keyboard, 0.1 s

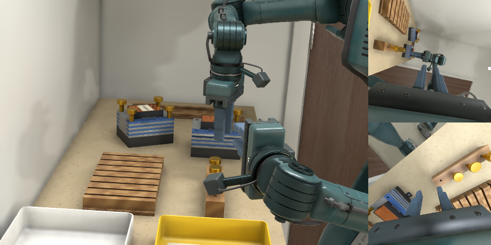R 105 436 1244, 1 100 2, -40 3 -92, 37. L 108 333 930, -23 -1 97, -1 -100 -1, 17. Base. Camera 553, 2 32 95, 100 -5 0

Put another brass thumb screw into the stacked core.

R> a3 s12 q13
